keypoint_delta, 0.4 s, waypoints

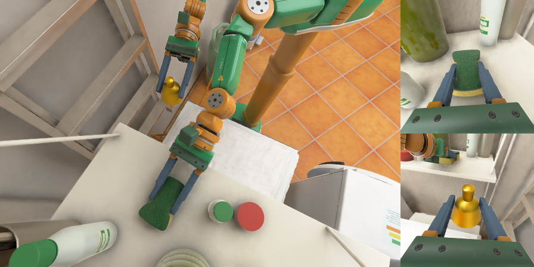R -71 443 287, -27 30 -91, -96 2 29, 51. L -66 428 12, -49 38 -78, -85 -1 53, 41. Camera 849, 2 94 35, 100 -2 0

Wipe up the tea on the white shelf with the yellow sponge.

R499501498492499503511499497 L492502496506501496499501502
